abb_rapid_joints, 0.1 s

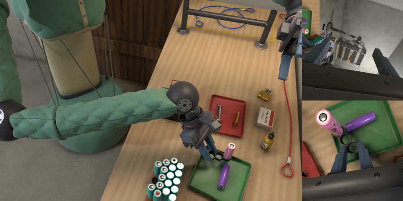R joints 68 12 -70 86 -136 77 41, 911 164 45, 50 23 -83, 44 -90 1, 24. L joints 130 -10 138 97 -63 -93 146, 914 348 322, 63 -74 -25, 20 -16 97, 92. Torso joints 573. Camera 1182 -189 777, -56 31 -77, 48 88 0
T_ROB_R: MoveAbsJ [68.3,12.4,-70.1,85.6,-135.5,76.8,41.0], vmax, fine, tool0;
T_ROB_R: g_MoveTo 23.7;
T_ROB_L: MoveAbsJ [129.8,-10.5,138.3,96.6,-63.2,-93.0,145.5], vmax, fine, tool0;
T_ROB_L: g_MoveTo 92.1;
Set_torso [573.1];

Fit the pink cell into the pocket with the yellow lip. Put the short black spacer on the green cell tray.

T_ROB_R: MoveAbsJ [68.1,12.4,-70.2,85.6,-135.7,76.5,41.0], vmax, fine, tool0;
T_ROB_R: g_MoveTo 0.0;
